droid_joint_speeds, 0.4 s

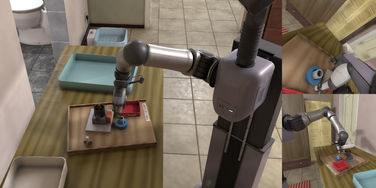R joints 116 22 -62 117 -86 82 15, 265 -414 86, 0 0 -100, 87 50 0, 49, tips 13 -3 104, 13 80 105, 6 37 63, -9 34 55. Torso joints 831. Base. Camera 1028 412 1070, -58 -54 -62, -69 73 1

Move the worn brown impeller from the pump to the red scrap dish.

[0.19, -0.14, -0.26, 0.03, 0.05, 0.00, 0.53, 0.67, 0.000, 0.022, 0.001, 0.000, -0.036, 0.001, 0.000, 0.000, 0.000, 0.000, 0.000, 0.000, 0.000, 0.000, 0.000, 0.000]
